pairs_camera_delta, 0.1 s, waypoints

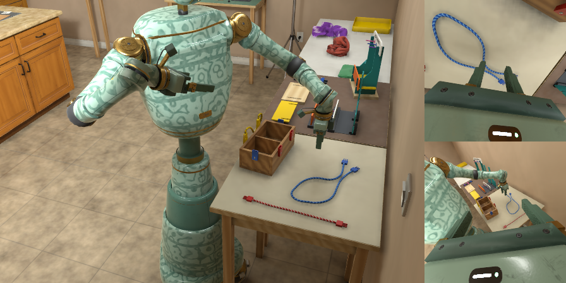R -44 -174 1215, 73 -1 68, 63 40 -67, 110. L 432 4 1678, 5 82 57, 36 -54 76, 42. Base. Camera 1068, -3 -85 -53

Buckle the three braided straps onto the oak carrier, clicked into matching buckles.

R: position x=+0 y=+0 z=+0 rotation rx=+0.0 ry=+0.1 rz=+0.0 | L: position x=+27 y=+38 z=-25 rotation rx=-5.6 ry=+6.7 rz=-11.7 | base forward=+0 left=+0 turn_left=+0.0
